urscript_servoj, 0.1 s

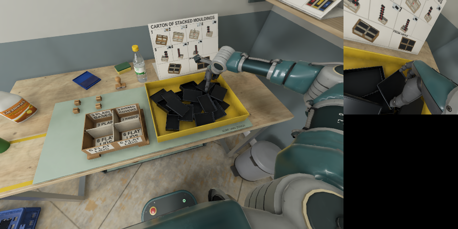R joints 87 62 -102 89 61 -56 67, 612 -354 66, -5 10 -99, 89 -45 -9, 57, tips 13 -4 125, 23 92 126, 6 44 74, -10 40 66, -22 39 60. Torso joints 644. Base. Camera 122 -23 574, 55 -14 -83, -26 -97 0
servoj([1.5171, 1.0890, -1.7749, 1.5471, 1.0587, -0.9813, 1.1643])
rq_move(102)
set_thumb([0.013, -0.004, 0.125])
set_index([0.023, 0.092, 0.126])
set_middle([0.006, 0.044, 0.074])
set_ring([-0.010, 0.040, 0.066])
set_little([-0.022, 0.039, 0.060])
set_torso([0.644])
set_base([0.000, 0.000, 0.0000])

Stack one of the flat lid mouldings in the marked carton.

servoj([1.5233, 1.0926, -1.7705, 1.5496, 1.0656, -0.9889, 1.1560])
rq_move(71)
set_thumb([0.013, -0.012, 0.123])
set_index([0.023, 0.100, 0.125])
set_ring([-0.010, 0.040, 0.067])
set_little([-0.021, 0.039, 0.060])
set_base([0.000, 0.000, -0.0002])
